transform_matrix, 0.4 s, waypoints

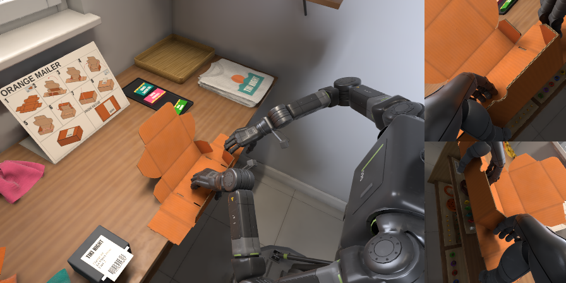R 441 -176 32, 19 -4 -98, 67 73 10, 70, tips 15 4 125, 21 90 125, 4 89 125, -12 90 122, -27 91 109. L 465 31 15, 4 -1 -100, -96 27 -4, 64, tips 15 -6 125, 21 -84 125, 4 -84 125, -12 -84 122, -27 -86 109. Base. Camera 272 552 856, 25 -64 -73, -88 -47 10
right matrix: -0.715 0.674 0.187 0.441 0.680 0.732 -0.040 -0.176 -0.164 0.099 -0.982 0.032; gripper: 0.070; thumb: 0.015 0.004 0.125; index: 0.021 0.090 0.125; middle: 0.004 0.089 0.125; ring: -0.012 0.090 0.122; little: -0.027 0.091 0.109
left matrix: -0.265 -0.963 0.037 0.465 -0.964 0.265 -0.013 0.031 0.003 -0.039 -0.999 0.015; gripper: 0.064; thumb: 0.015 -0.006 0.125; index: 0.021 -0.084 0.125; middle: 0.004 -0.084 0.125; ring: -0.012 -0.084 0.122; little: -0.027 -0.086 0.109
base: 0.000 0.000 0.000

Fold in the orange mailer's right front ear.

right matrix: -0.729 0.663 0.171 0.451 0.668 0.743 -0.039 -0.167 -0.152 0.086 -0.985 0.035; gripper: 0.071; index: 0.021 0.089 0.125; middle: 0.004 0.090 0.125; ring: -0.012 0.091 0.122
left matrix: -0.265 -0.964 0.005 0.463 -0.964 0.265 0.000 0.033 -0.001 -0.005 -1.000 0.004; gripper: 0.065; index: 0.021 -0.086 0.126; middle: 0.004 -0.085 0.125; ring: -0.012 -0.081 0.122; little: -0.027 -0.082 0.109
